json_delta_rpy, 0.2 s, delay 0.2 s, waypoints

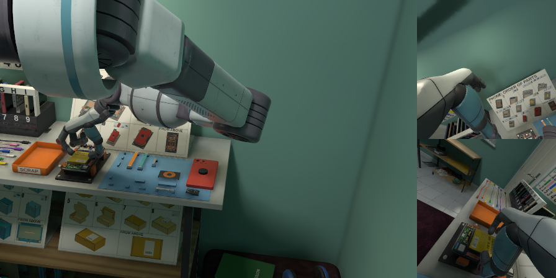R 612 -1 38, 0 0 -100, 18 98 0, 30, tips 24 24 135, 24 92 136, 9 56 79. L 726 -4 509, 0 0 -100, -100 0 0, 119, tips 22 14 152, 30 -130 154, 6 -130 154. Camera -634 -375 707, 91 -1 -42, 2 -100 7

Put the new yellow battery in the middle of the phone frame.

{"right": {"position": {"x": 0.3, "y": -0.6, "z": -2.1}, "rotation": {"roll": 0.1, "pitch": 0.0, "yaw": -0.8}, "grip": 0.12, "thumb": {"thumb_x": -1.0, "thumb_y": 7.0, "thumb_z": -2.0}, "index": {"index_x": 0.9, "index_y": -7.5, "index_z": -2.1}, "middle": {"middle_x": 0.0, "middle_y": 0.1, "middle_z": 0.0}}, "left": {"position": {"x": -0.2, "y": -0.2, "z": 0.4}, "rotation": {"roll": 0.2, "pitch": -0.1, "yaw": 0.1}}}
